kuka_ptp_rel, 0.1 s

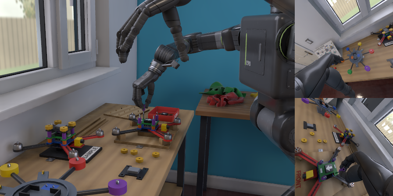R joints 75 67 -86 126 53 -54 43, 424 -211 879, -1 0 -100, 91 42 0, 3, tips 16 39 124, 23 58 125, 6 56 125, -10 42 56, -22 41 51. L joints 96 75 -59 107 81 -90 30, 449 386 1136, 0 0 -100, -100 0 0, 96, tips 15 12 123, 21 -106 124, 4 -106 125, -13 -107 122, -28 -104 102. Torso joints 276. Camera 509 978 1194, -8 -97 -23, -100 8 2

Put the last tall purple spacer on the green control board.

R: PTP_REL {A1 -0.14, A2 -0.05, A3 -0.05, A4 -0.12, A5 -0.16, A6 0.13, A7 0.01}
R: GRIP(0.0)
